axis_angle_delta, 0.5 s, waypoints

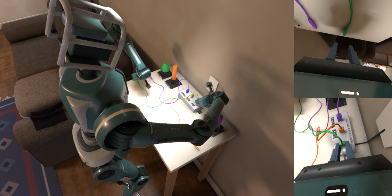R 588 -44 73, -1 66 -75, 100 1 0, 17. L 367 344 64, 8 71 -70, -100 10 -1, 34. Base. Camera -36 -588 995, 30 59 -75, 88 -47 -2

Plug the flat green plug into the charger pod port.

right position: 0.9 0.0 -0.5; rotation: -0.51 -0.64 -0.57 0.1; gripper: 0.0
base: 0.0 0.0 0.0
